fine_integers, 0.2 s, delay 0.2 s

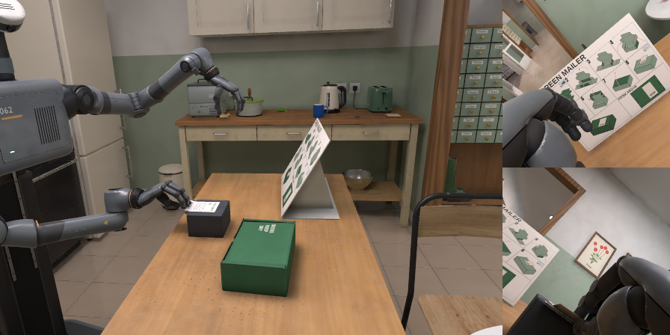R 508 167 85, 83 18 -53, 51 11 85, 0, tips 17 38 123, 24 52 124, 6 53 125, -13 51 121. L 506 533 322, 0 0 -100, -97 -26 0, 56, tips 17 -10 123, 27 -83 124, 6 -83 124, -16 -83 121. Base. Camera 1083 -732 522, -35 89 -30, 94 35 -3
50786,16704,8466,14563,17963,10068,0,1676,3784,12257,2394,5214,12437,560,5289,12472,-1295,5128,12103,50610,53274,32185,24907,-19138,18,5619,1688,-1039,12343,2687,-8312,12441,560,-8304,12423,-1585,-8329,12093,0,0,0

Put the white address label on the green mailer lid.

50170,16557,12909,14614,17985,10053,0,1840,4718,11900,2315,4373,12133,560,4801,12207,-1296,4853,11944,50604,53235,32226,24910,-19140,15,5638,1701,-1047,12345,2725,-8368,12436,560,-8248,12408,-1606,-8374,12065,21,0,0
